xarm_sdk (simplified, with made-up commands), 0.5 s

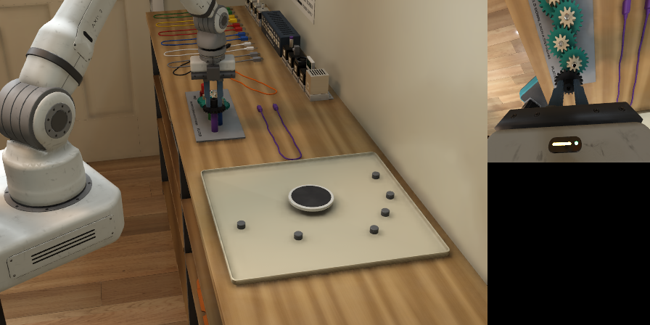R 609 191 94, 0 1 -100, 82 -58 0, 19. Base. Camera -367 -1116 837, 55 67 -49, 77 -64 -1
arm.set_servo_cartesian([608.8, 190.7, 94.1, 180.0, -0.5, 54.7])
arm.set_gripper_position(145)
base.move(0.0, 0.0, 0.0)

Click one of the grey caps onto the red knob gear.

arm.set_servo_cartesian([609.2, 190.8, 102.5, 180.0, -0.5, 54.7])
arm.set_gripper_position(230)
